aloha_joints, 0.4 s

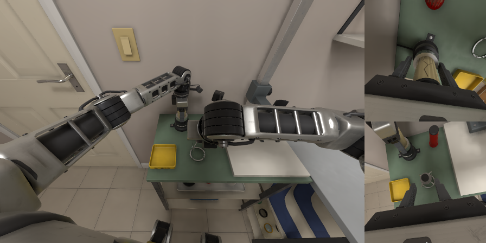R joints 77 20 -85 125 -132 98 89, 385 -1 181, 52 10 -85, 19 -98 0, 46. L joints 68 11 -62 51 -121 94 -41, 575 112 84, 0 0 -100, -97 -26 0, 67. Torso joints 412. Base. Head 11 45. Camera 119 16 507, 69 14 -71, 20 -98 0
[1.192, 0.188, -1.090, 0.897, -2.112, 1.635, -0.707, 0.61, 1.349, 0.344, -1.483, 2.190, -2.296, 1.714, 1.556, 0.42, 0.412, 0.000, 0.000, 0.000, 0.200, 0.793]

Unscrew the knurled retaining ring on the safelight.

[1.237, 0.209, -1.197, 0.898, -2.010, 1.591, -1.594, 0.61, 1.349, 0.344, -1.484, 2.189, -2.296, 1.714, 1.556, 0.42, 0.412, 0.000, 0.000, 0.000, 0.200, 0.791]
